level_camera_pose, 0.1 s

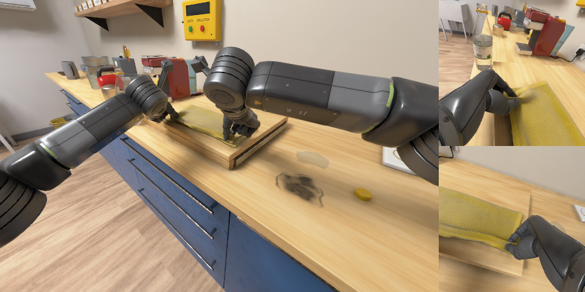R 33 224 417, -26 93 27, 73 0 69, 0, tips 17 39 125, 16 55 126, 6 45 63, -10 43 56, -22 42 51. L -163 226 575, 43 66 62, 82 0 -57, 0, tips 16 -37 125, 17 -52 126, 6 -45 63, -10 -43 56, -22 -42 51. Head -4 16. Camera 296, 1 53 85, 100 -2 0
R508556354474593527573500569000t500500500i500500500m500500500r500500500l500500500 L459556394543566562582500443000t500500500i500500500m500500500r500500500l500500500 E500500

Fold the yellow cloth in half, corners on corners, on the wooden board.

Rt501516492i504480490m500499505r500498503l501499503 Lt501482491i503517491m500501505r500502503l501502502
